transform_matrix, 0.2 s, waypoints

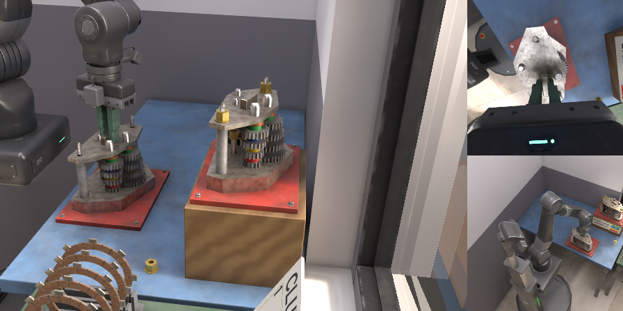R 394 -182 141, 0 0 -100, 94 -35 0, 12. Base. Camera 748 -1104 566, -10 90 -44, 99 12 3
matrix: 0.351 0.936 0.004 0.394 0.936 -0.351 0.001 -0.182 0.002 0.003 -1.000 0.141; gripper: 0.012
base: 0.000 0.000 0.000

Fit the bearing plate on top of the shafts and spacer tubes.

matrix: 0.355 0.935 0.003 0.394 0.935 -0.355 0.002 -0.182 0.003 0.002 -1.000 0.139; gripper: 0.027
base: 0.000 0.000 -0.001
